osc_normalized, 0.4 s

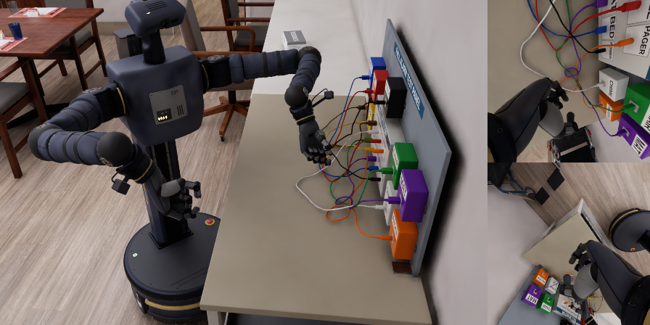R 705 -178 306, 45 86 -23, -9 -21 -97, 14, tips 17 27 106, 17 67 108, 6 44 75, -10 40 66, -21 39 59. L 612 295 179, 95 -15 -27, 24 -20 95, 14, tips 17 -26 107, 17 -67 108, 6 -43 74, -10 -40 66, -21 -39 60. Base. Camera 1413 -488 941, -71 42 -57, 54 84 -4

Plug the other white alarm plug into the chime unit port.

[0.000, 0.000, 0.000, 0.000, 0.000, 0.000, 0.71, 0.000, 0.000, 0.000, 0.000, 0.000, 0.000, 0.000, 0.000, 0.000, 0.000, 0.000, 0.000, 0.000, 0.000, 0.000, -0.396, -0.291, 0.250, 0.000, 0.000, 0.000, 0.71, 0.000, 0.000, 0.000, 0.000, 0.000, 0.000, 0.000, 0.000, 0.000, 0.000, 0.000, 0.000, 0.000, 0.000, 0.000, 0.000, 0.000, 0.000]
